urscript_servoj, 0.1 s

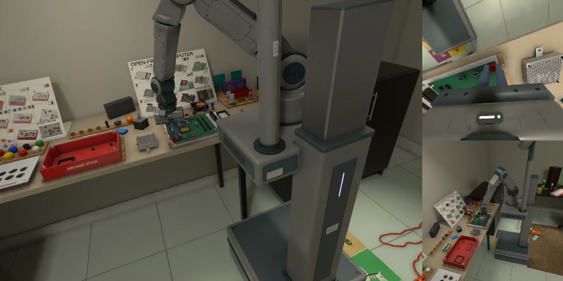R joints -72 41 -21 119 35 25 41, 308 377 42, 0 0 -100, 29 96 0, 14. Torso joints 538. Base. Camera -582 491 544, 82 -25 -52, -35 -93 -11
servoj([-1.2588, 0.7133, -0.3579, 2.0775, 0.6105, 0.4348, 0.7134])
rq_move(223)
set_torso([0.538])
set_base([0.000, 0.000, 0.0000])

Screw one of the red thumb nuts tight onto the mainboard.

servoj([-1.3673, 0.7438, -0.4893, 2.0809, 0.7785, 0.4846, 1.0446])
rq_move(232)
set_base([0.000, 0.000, 0.0002])
